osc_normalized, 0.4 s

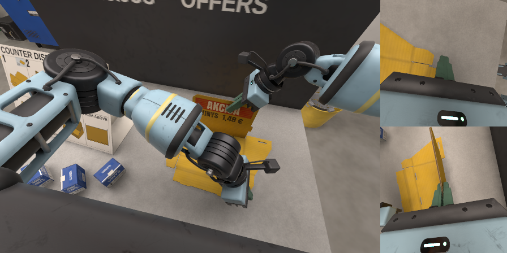R 561 -39 944, 5 51 -86, 100 -9 0, 2. L 336 -119 837, -5 -52 -85, -100 9 0, 0. Base. Head 12 52. Camera 189 16 1299, 60 13 -79, 21 -98 0

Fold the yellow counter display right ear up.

[0.000, 0.000, 0.000, 0.000, 0.000, 0.000, 1.00, 0.061, -0.034, -0.147, 0.000, 0.000, 0.000, 1.00, 0.000, 0.000, 0.000, 0.000, 0.000]
